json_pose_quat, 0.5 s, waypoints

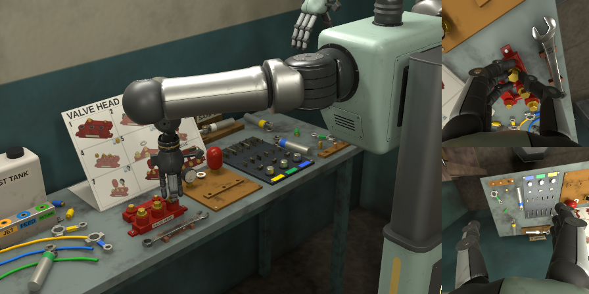R 475 -241 396, 0 0 -100, 0 100 0, 126, tips 0 -75 145, 23 74 147, 0 74 147, -23 74 147. L 473 341 60, -1 0 -100, -88 47 1, 15, tips 0 13 144, 23 -9 145, 0 -19 146, -23 -10 144. Base. Camera -693 1106 873, 70 -57 -43, -64 -77 -3
{"right": {"position": [0.475, -0.241, 0.396], "rotation": [0.001, 0.000, -1.000, 0.001], "gripper": 0.126, "thumb": [0.000, -0.075, 0.145], "index": [0.023, 0.074, 0.147], "middle": [0.000, 0.074, 0.147], "ring": [-0.023, 0.074, 0.147]}, "left": {"position": [0.473, 0.341, 0.060], "rotation": [0.002, 0.513, -0.858, -0.001], "gripper": 0.015, "thumb": [0.000, 0.013, 0.144], "index": [0.023, -0.009, 0.145], "middle": [0.000, -0.019, 0.146], "ring": [-0.023, -0.010, 0.144]}, "base": [0.000, 0.000, 0.000]}

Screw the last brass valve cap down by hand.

{"left": {"position": [0.476, 0.342, 0.060], "rotation": [-0.001, -0.008, -1.000, -0.001], "gripper": 0.000, "thumb": [0.000, 0.002, 0.140], "index": [0.023, -0.008, 0.144], "middle": [0.000, -0.011, 0.144], "ring": [-0.023, -0.008, 0.144]}}
